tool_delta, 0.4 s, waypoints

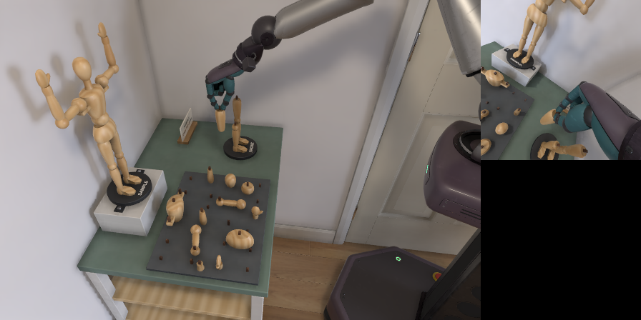R -63 497 779, -5 100 -2, -99 -4 16, 0, tips 15 39 124, 16 56 125, 6 44 66, -9 41 59, -21 40 54. Camera 745, -1 67 74, 100 1 0

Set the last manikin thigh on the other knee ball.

R418475501499500501500t501505499i501495498m500500500r500500500l501499501
